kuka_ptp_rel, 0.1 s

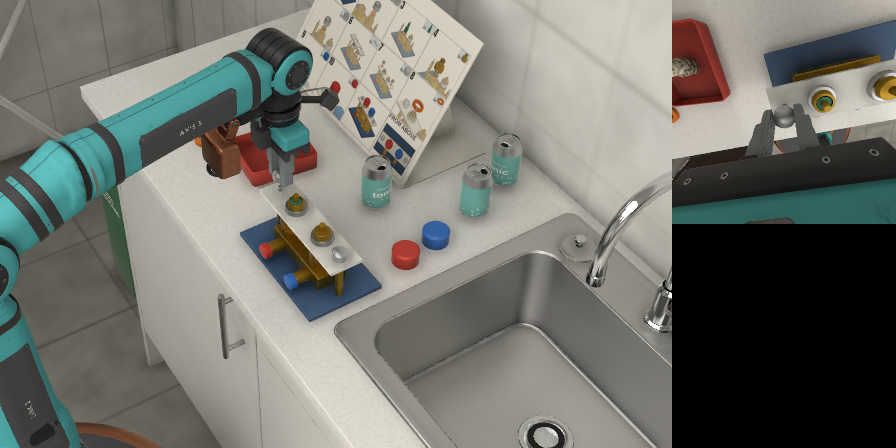R joints -35 -9 101 0 88 -168, 469 287 131, 0 0 -100, 39 -92 0, 25. Camera 318 -1035 1335, 13 70 -71, 99 -17 2

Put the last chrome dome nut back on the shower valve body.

PTP_REL {A1 0.06, A2 0.02, A3 0.21, A4 0.03, A5 -0.19, A6 -0.12}
GRIP(12.9)
